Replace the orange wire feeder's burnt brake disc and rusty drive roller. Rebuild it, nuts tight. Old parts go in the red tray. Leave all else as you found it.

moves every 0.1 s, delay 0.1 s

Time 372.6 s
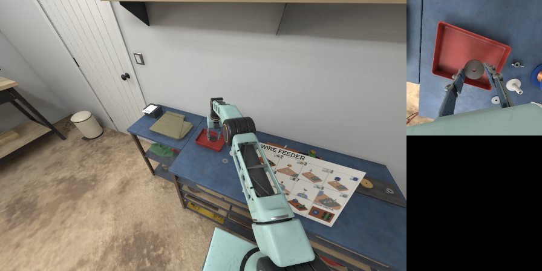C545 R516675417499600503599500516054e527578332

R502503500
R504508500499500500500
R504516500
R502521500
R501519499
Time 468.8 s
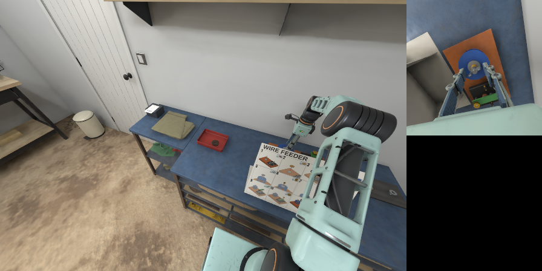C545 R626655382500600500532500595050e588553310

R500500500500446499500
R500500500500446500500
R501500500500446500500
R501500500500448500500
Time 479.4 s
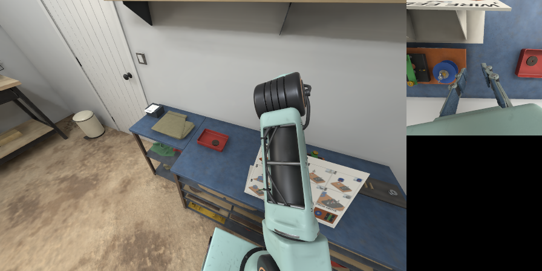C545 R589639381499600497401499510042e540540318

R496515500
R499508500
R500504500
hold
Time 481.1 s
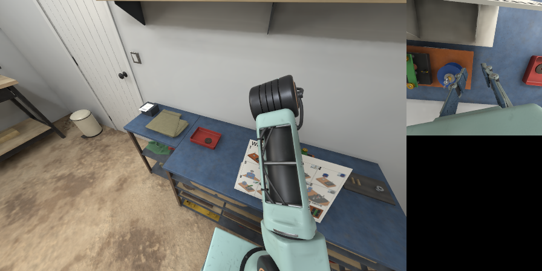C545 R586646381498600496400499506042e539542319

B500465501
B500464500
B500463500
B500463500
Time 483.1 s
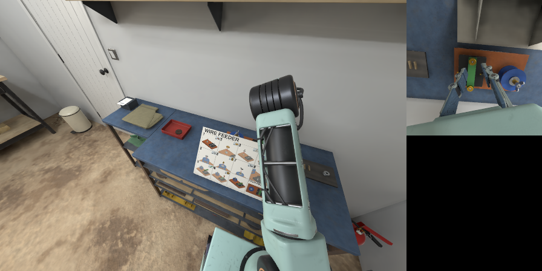C545 R586646381498600496400498506042e539542319

hold
R500494500
R500491500
R501499499
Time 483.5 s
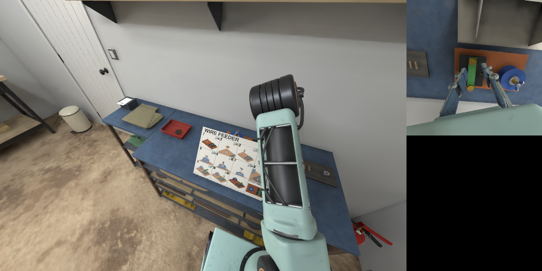C545 R586644381498600496400499506042e539541318

R501512499
R501522499
R501527499
R500525500
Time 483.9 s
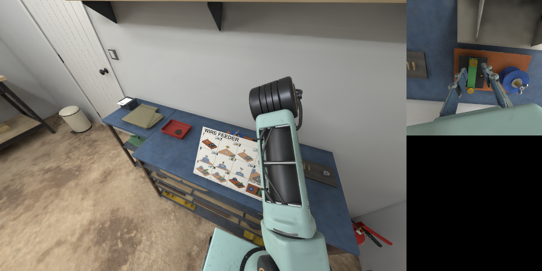C545 R586652381498600496400499506042e539545320

R500519500
R500512500
R500507500
R500503500
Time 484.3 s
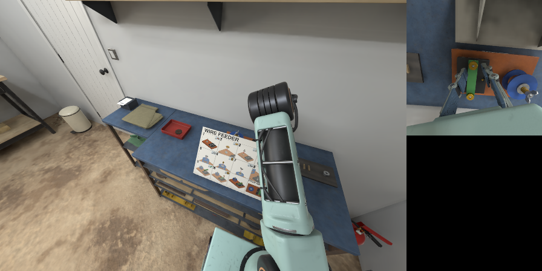C545 R586658381498600496400499506042e540548322

R500502500
hold
hold
hold
R501503498
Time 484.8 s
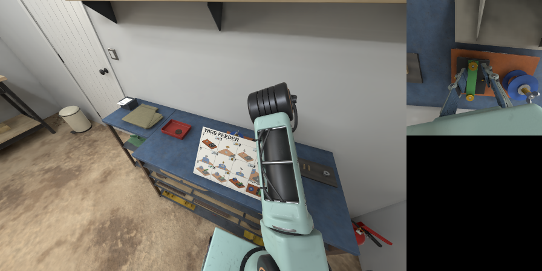C545 R586659381498600496400499506042e540548322

R502508497
R501513498
R500514499
R500511500
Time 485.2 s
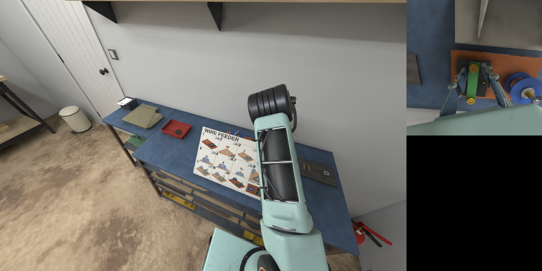C545 R587663380498600496400499506042e540550323

R500507500
hold
hold
hold
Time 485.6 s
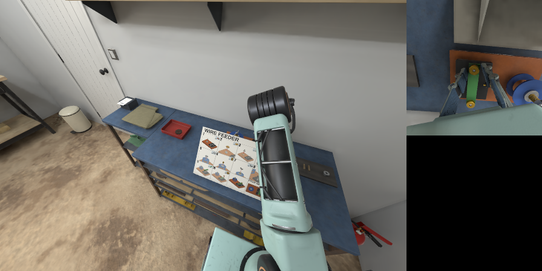C545 R587665380498600496400499506042e541551324

R500500500500500500460
R500500500500500500460
R500500500500500500461
hold
hold
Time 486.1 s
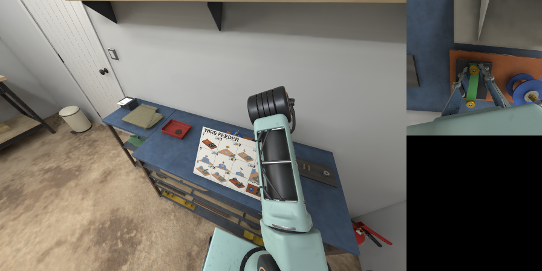C545 R587665380498600496400499506026e541551324

hold
R500500500500496500500
R500500500500487500500
R500500500501473501500
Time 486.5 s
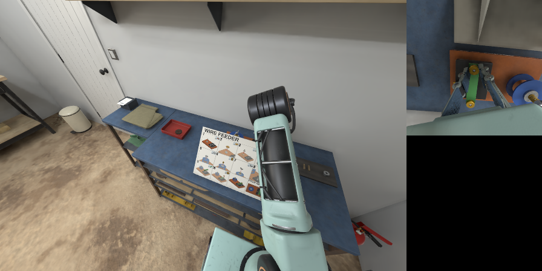C545 R587665380499600496400499501026e541550323

R500500500501457502500
R500500500501448502500
R500500500500447502500
R501500500500446503500
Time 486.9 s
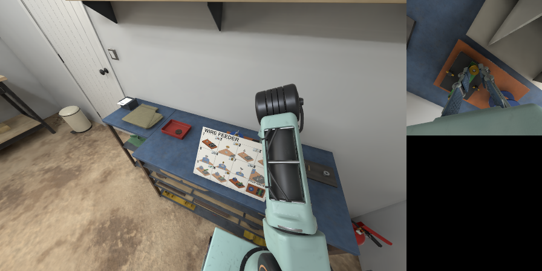C545 R587665380500600497415498448026e545548322

R501499501500446503500
R501499501500446503500
R501499501500446502500
R501499501501445502500
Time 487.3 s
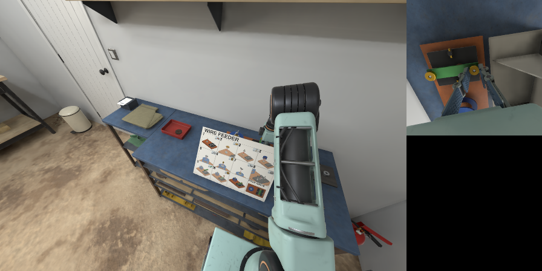C545 R586665380499600496492496400026e554545319

R502499501501445502500
R502499501501446502500
R502499502501446502500
R502499502501445502500
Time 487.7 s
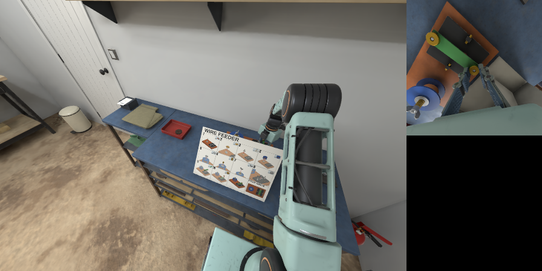C545 R586665380499600496569498427026e561543317

R501499502501446502500
R501499502502446503500
R501499502502446503500
R501499502501446503500
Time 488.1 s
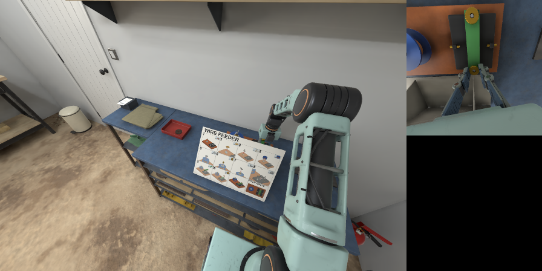C545 R586665380499600496600501502026e568543314

R501500502501446502500
R501500502501445503500
R501500502501446503500
R501500502501445503500
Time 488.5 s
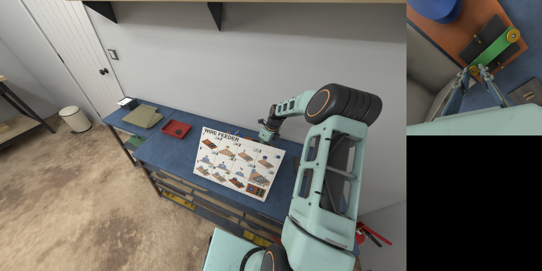C545 R586665380499600496566503575026e575544312

R501500502500445502500
R501500501500445502500
R501500501501445502500
R501500501501445503500
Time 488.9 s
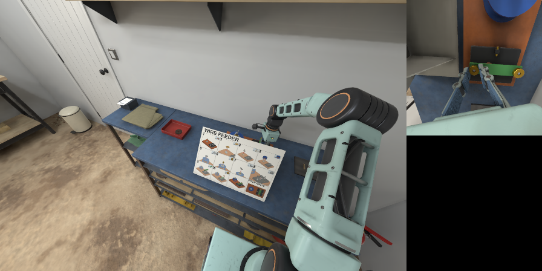C545 R586665380499600496488504599026e582546309

R501500501501445503500
R501500501501454502500
R501500501501467501500
R501500501501481501500
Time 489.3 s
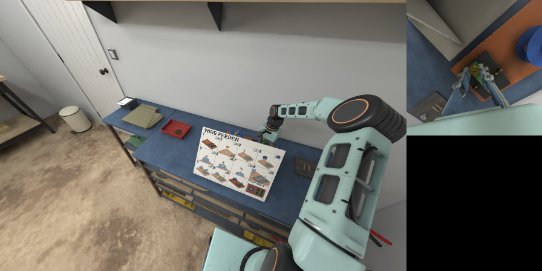C545 R586665380499600496427502569026e587549308

hold
hold
hold
R502500500500500500511
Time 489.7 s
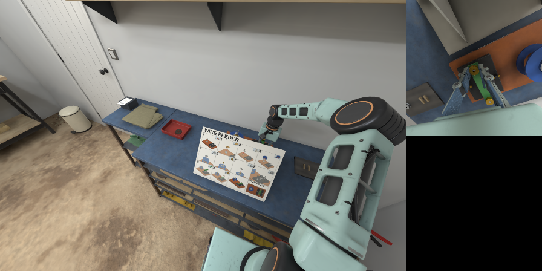C545 R586665380499600496417501555026e588550307

hold
R501500500
hold
R499500500500506500500
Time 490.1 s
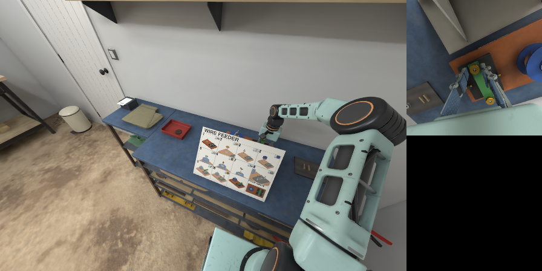C545 R587665380499600496417501555037e588550307

R500500500500514500500
R500500500500527500500
R500500500500542499500
R500500500499552498500
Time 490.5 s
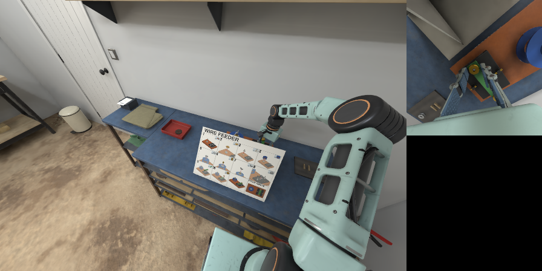C545 R587665380498600497438502578037e587549307

R499500500499553498500
R500500500499555498500
R500500499499555498500
R500500500499555498500
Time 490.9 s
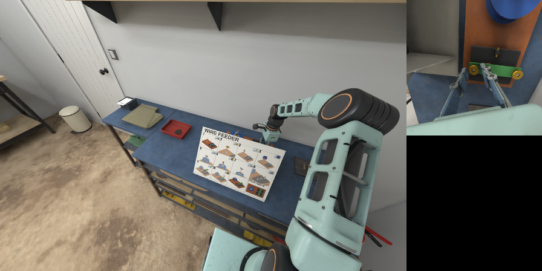C545 R587665380499600496515504599037e580546310

R499500500499555498500
R500500500500555498500
R500500500500554499500
R500500500499555499500
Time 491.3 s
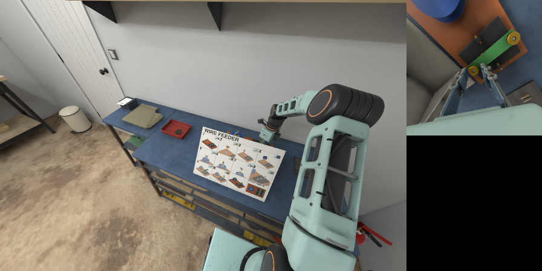C545 R587665380499600497583503556037e573544312

R500500500499555498500
R499500500499555498500
R499500500499554499500
R500500500499555499500
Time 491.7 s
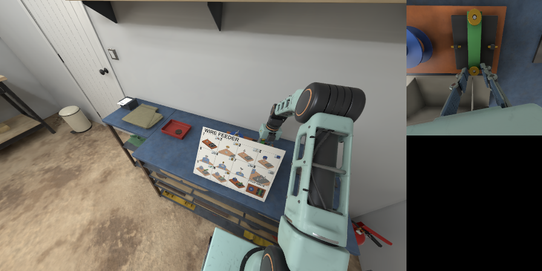C545 R587665380499600497597501475037e566543315

R500500500499555498500
R500500500499554498500
R500500500499555498500
R500500500499555498500
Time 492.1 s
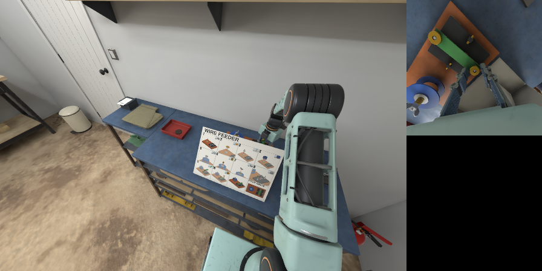C545 R587665380498600496546498411037e559544317

R500501500499555498500
R500501500499555498500
R500500500499554498500
R500500500500553498500
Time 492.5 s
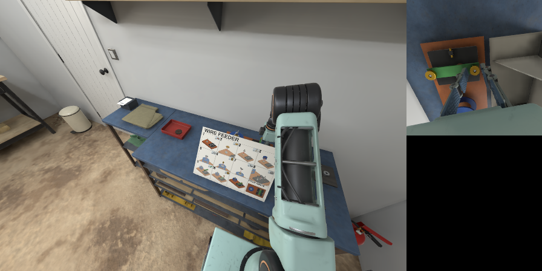C545 R587665380499600496456496410037e550546320

R499500500500555498500
R499500500499555498500
R500500500499554499500
R500501500499547499500
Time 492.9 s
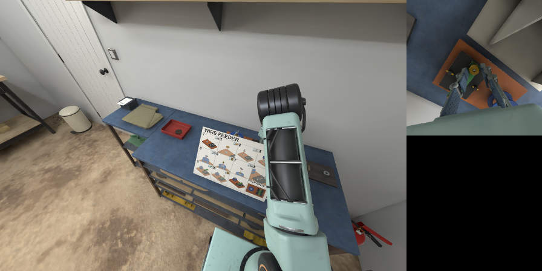C545 R587665380499600497407497464037e545548322

R500501499499533499500
R500500500500519499500
R500500500500508499500
hold
